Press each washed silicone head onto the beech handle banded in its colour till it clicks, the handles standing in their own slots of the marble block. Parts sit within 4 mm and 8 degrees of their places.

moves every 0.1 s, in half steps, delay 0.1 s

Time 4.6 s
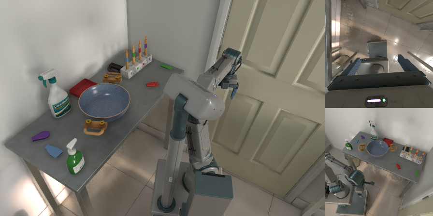C545 R579713484500600499600500493110e534661409

B527501558
R498500501 B530502565
B533502571
B535503576
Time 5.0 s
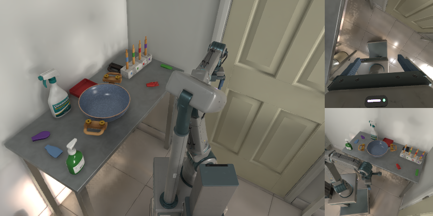C545 R563713497500600499599500510110e532661416

B537503580
B538503584
B540503584
B540503586
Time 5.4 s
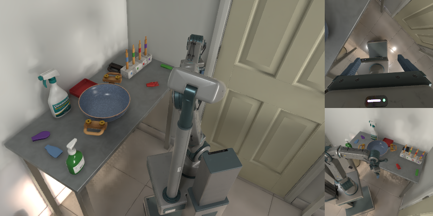C545 R538713510501600500594500533110e527661425

B540503587
B539504586
B539503583
B538503579
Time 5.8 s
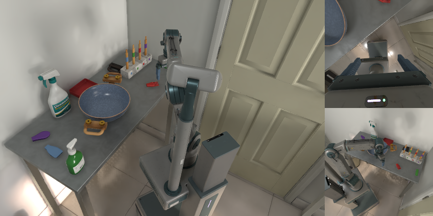C545 R509713518501600500583500555110e520661432

B536503574
B533503572
B530503565
B527502558
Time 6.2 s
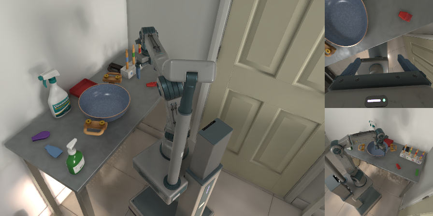C545 R483713519501600500569500572110e512661437

B524502550
B521502543
B517501536
B513501527
